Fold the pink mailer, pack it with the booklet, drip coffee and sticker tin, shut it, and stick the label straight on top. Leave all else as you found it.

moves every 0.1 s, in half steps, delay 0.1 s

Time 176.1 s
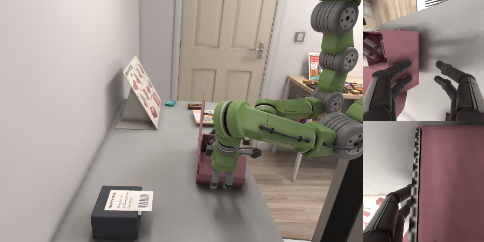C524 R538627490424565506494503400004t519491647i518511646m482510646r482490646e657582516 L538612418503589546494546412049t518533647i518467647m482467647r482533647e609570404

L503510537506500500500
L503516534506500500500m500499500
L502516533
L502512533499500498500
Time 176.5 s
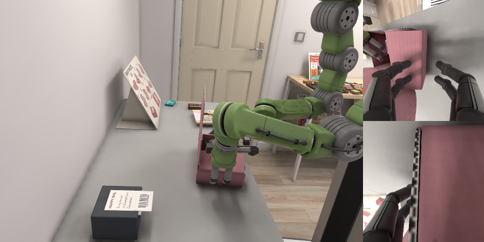C524 R538627490424565506494503400004t519491647i518511646m482510646r482490646e657582516 L538614426504587549494549413050t518533647i518467647m482467647r482533647e611572406

L502510533493500501500
L502508533490500501500
L501504536487500503500t500497499i500504499m500503499r500496499
L500502540482500507500t500493498i500509498m500509498r500491498
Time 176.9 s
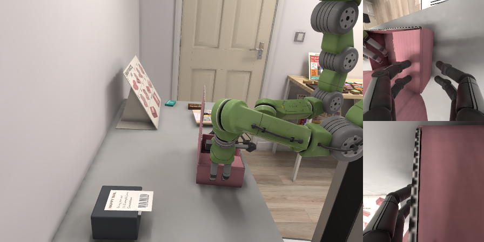C524 R538627490424565506494503400004t519491647i518511646m482510646r482490646e657582516 L538616433503590543494543410049t518532647i518467646m482467647r482532647e612573408

L499504535481498511500t500490498i500514497m500514497r500486497
L493508522480498517500t500493499i500510498m500510498r500490498
L489512509477498519500t500499500i500503500m500502500r500498500
L491514505473498521500i500500501
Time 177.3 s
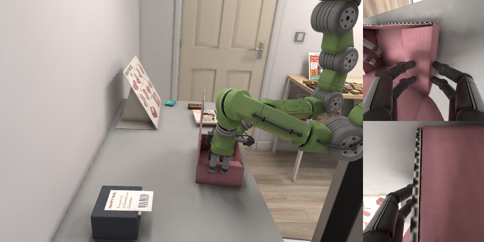C524 R538627491424565507493503400004t519491647i518511646m482510646r482490646e657582516 L537617437492596528491527404032t518525645i518477644m482478644r482524645e616575411

L490516503471496522500
L493520501475496524500
L495520497481496527500
L498516494483494530500
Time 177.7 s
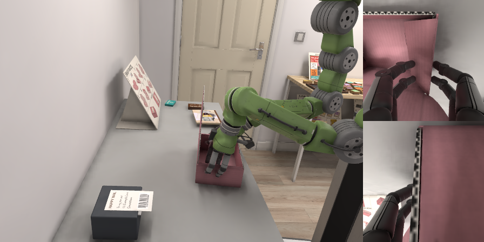C524 R538627491424565507493503400004t519491647i518511646m482510646r482490646e657582516 L535621437474596510491508401034t518525645i518475645m482476645r482524645e624578412

L500514494489494536500t500496500i500506500m500504500r500495500
L502512493492496543500i500506499
L503510492495498546500t500496500i500506499m500505500r500495500
L502506487496500548500t500496500i500506499m500504499r500496499
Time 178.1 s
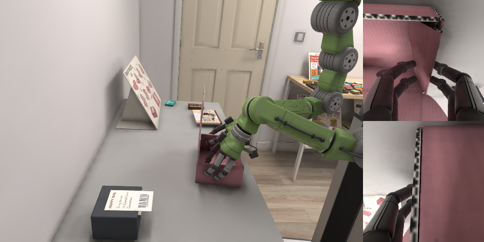C524 R538627491424565507493503400004t519491647i518511646m482510646r482490646e657582516 L535623436447585503493499400028t518521645i518477645m482480645r482519645e639580407

L504506486499500551500i500506499m500504499r500496499
L505506488504500554500t500497499i500508499
L503506492507500542500t500498499i500511498m500503499r500497499
L500506494504500520500t500497499i500512498m500504499r500496499
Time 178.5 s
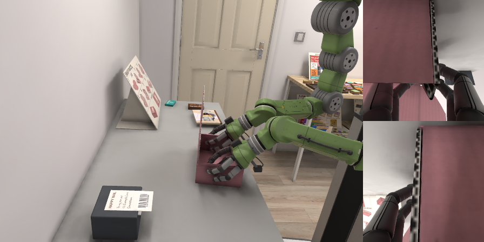C524 R538627491424565507493503400004t519491647i518511646m482510646r482490646e657582516 L535622435422562505493500400026t518518644i518476646m482484644r482516644e654580400

L498506494501500507500i500514497m500505499r500495499
Lt500497500i500514497m500505499r500495499
Lt500497499i500515496m500505498r500496498
Lt500497499i500516496m500505498r500495498
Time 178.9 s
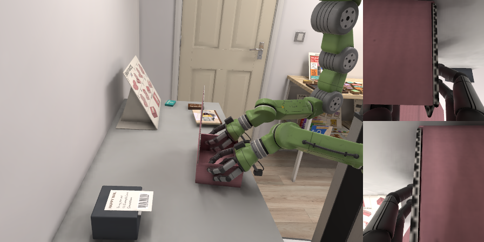C524 R538627491424565507493503400004t519491647i518511646m482510646r482490646e657582516 L536622435420560506493501400021t518514644i518478645m482487643r482512643e655580399

Lt500497499i500517495m500506498r500494498
Lt500497498i500518494m500507497r500493497
Lm500507497
Lt500497499
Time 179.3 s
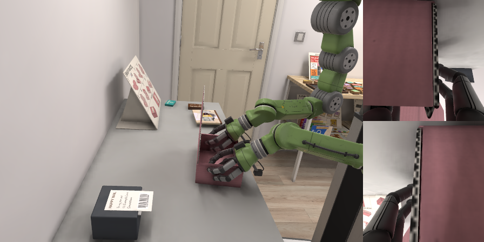C524 R538627491424565507493503400004t519491647i518511646m482510646r482490646e657582516 L536623435420560506493501400018t518513643i518479645m482488643r482511643e655580399

hold
L495504494499500498500t500494498i500522492m500512495r500489495
L492508494498500494500t500493497i500523491m500513494r500487494
L490512495496502493500i500524491m500514494r500486494
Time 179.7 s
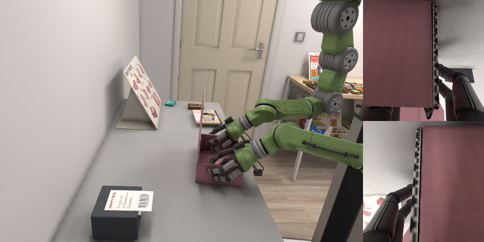C524 R538627491424565507493503400004t519491647i518511646m482510646r482490646e657582516 L535623435421561506493501400016t518512643i518480645m482489642r482511642e655580400

L492514494t500492496i500524490m500514493r500486493
L494518492i500524490m500515493r500484493
L494524492t500491496i500525489m500516492
L495530494496498498500i500526489m500517492r500483492
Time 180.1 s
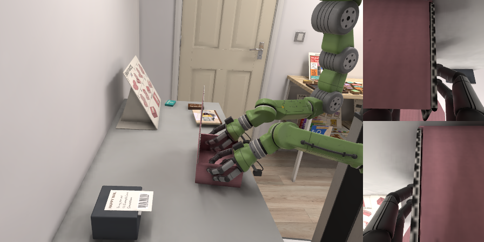C524 R539627491424565507493503400004t519491647i518511646m482510646r482490646e656582515 L535623435421561507492500400013t518511642i518482644m482489642r482510641e654580400

L495534494495498497500t500490496i500526488m500518492r500482492
L496538493493498495500t501490495i500526487m500519491r500481491
L496538493490498495500t501489495i500525488m500519491
L496540493492500494500i500524488m500520491r500480491
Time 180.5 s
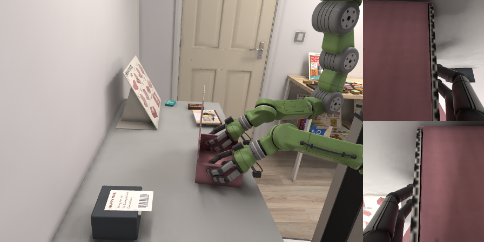C524 R539627491424565507493503400004t519491647i518511646m482510646r482490646e656582515 L535624434420560504493496400005t518509641i518488642m482490640r482510641e653580400

L498542491495500494500t500489495i500524488m500520491r500479490
hold
L498540491496498493500
hold
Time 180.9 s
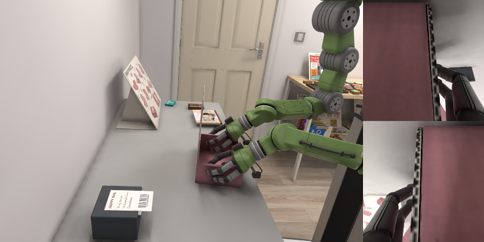C524 R539627491424565507493503400004t519491647i518511646m482510646r482490646e656582515 L534625434420560502492494400003t518509641i518489642m482491640r482510641e653581400

hold
hold
L497540490500500494500t501493497i500518491m500515494r500484493
L498542488t501496499i500514494m500511497r500487496
L498544488498498494500t500498499i500511495m500509498r500490497
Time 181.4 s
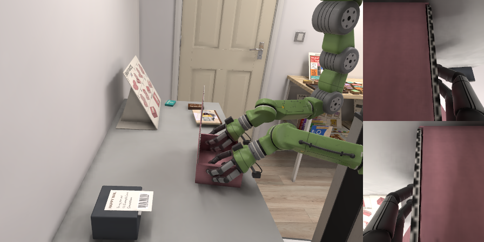C524 R539627491424565507493503400004t519491647i518511646m482510646r482490646e656582515 L534625434420560503492495400003t518509641i518489642m482491640r482510641e653581400

L497544490495498494500t500499500i500509497m500507499r500492498
L498544488t500499500i500508497m500506499r500493498
Lt501500500i500507498m500505499r500493498
Li500506498m500504499r500493498
